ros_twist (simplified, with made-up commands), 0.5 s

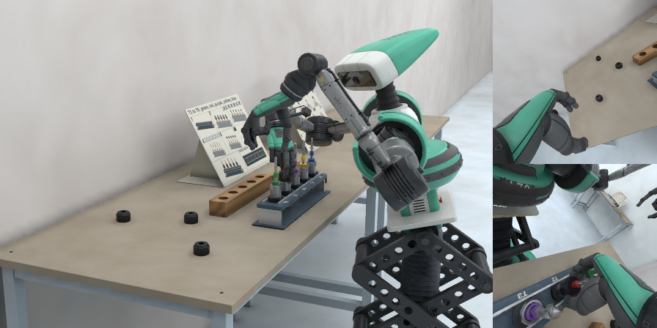R 382 -3 933, 0 0 -100, -38 92 0, 35, tips 15 21 124, 24 70 125, 7 71 125, -10 43 56, -22 42 50. L 361 426 1114, 0 -1 -100, -100 9 0, 60, tips 15 -9 124, 24 -84 125, 7 -84 125, -10 -41 66, -22 -39 60. Base. Camera 87 2038 1473, 19 -95 -24, -98 -20 0

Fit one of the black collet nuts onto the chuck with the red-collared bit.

right_twist: {linear: {x: -0.001, y: 0.001, z: -0.003}, angular: {x: 0.00, y: 0.00, z: 0.00}}
right_gripper: {position: 0.020}
right_thumb: {thumb_x: 0.000, thumb_y: 0.000, thumb_z: 0.000}
right_index: {index_x: 0.000, index_y: 0.000, index_z: 0.000}
right_middle: {middle_x: 0.000, middle_y: 0.000, middle_z: 0.000}
right_ring: {ring_x: 0.000, ring_y: 0.000, ring_z: 0.000}
right_little: {little_x: 0.000, little_y: 0.000, little_z: 0.000}
left_twist: {linear: {x: -0.003, y: 0.000, z: 0.024}, angular: {x: 0.00, y: 0.00, z: 0.00}}
left_gripper: {position: 0.060}
left_thumb: {thumb_x: 0.000, thumb_y: 0.000, thumb_z: 0.000}
left_index: {index_x: 0.000, index_y: 0.000, index_z: 0.000}
left_middle: {middle_x: 0.000, middle_y: 0.000, middle_z: 0.000}
left_ring: {ring_x: 0.000, ring_y: 0.000, ring_z: 0.000}
left_little: {little_x: 0.000, little_y: 0.000, little_z: 0.000}
cmd_vel: {linear: {x: 0.000, y: 0.000}, angular: {z: 0.000}}
